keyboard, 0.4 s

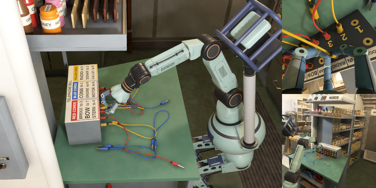R -151 1014 1074, -65 75 -9, -57 -57 -59, 5, tips 0 -7 130, 14 9 134, -9 0 129. Base. Camera 1112, 1 65 76, 100 -2 0

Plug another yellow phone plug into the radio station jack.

> a11 s1 j1 x5
